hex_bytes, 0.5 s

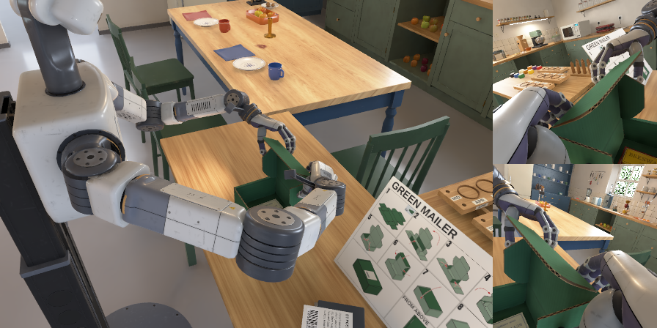R 153 724 869, -29 82 50, 40 -38 84, 60, tips 14 9 124, 21 84 126, 4 84 125, -13 85 121, -28 87 109. L 84 725 1015, 20 82 -54, -89 38 25, 61, tips 14 -9 124, 21 -84 125, 4 -84 125, -12 -85 122, -27 -87 109. Base. Camera 1700, -1 60 80, 100 2 0

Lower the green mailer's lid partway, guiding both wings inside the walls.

8E262E9478008008006418008008008008008008008008008008008008008008008E89CF94380080080063E8007F180A800800800800800800800800800800800800800800800
